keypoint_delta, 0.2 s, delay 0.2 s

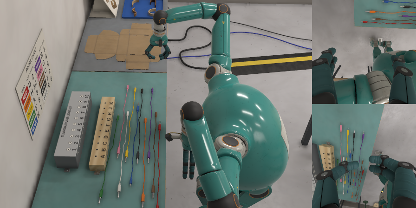R 10 1197 1610, -6 100 -4, 98 7 20, 20, tips 0 -19 130, 12 18 130, -12 18 130. L 118 1100 881, 0 100 1, 4 -1 100, 126, tips 0 75 145, 12 -74 147, -12 -74 147. Base. Camera 1449, 0 69 73, 100 0 0

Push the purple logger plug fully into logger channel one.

R496533515508499475494500521t500500500i500500500m500500500
